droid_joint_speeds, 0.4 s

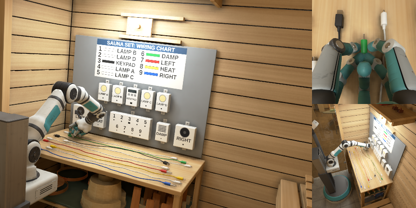R joints -4 45 72 46 68 37, 712 218 17, -1 67 -74, 60 -59 -54, 18, tips 0 -24 147, 24 -8 147, 5 4 145, 13 -17 93, -5 -3 145. Torso joints 588. Base. Camera -893 -927 609, 92 35 -17, 37 -92 11

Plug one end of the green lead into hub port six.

[-0.02, -0.27, 0.15, -0.07, -0.12, 0.22, 0.89, 0.000, 0.000, 0.000, 0.000, 0.000, 0.000, 0.000, 0.000, 0.000, 0.000, 0.000, 0.000, 0.000, 0.000, 0.000, 0.000, 0.000, 0.000, 0.000]
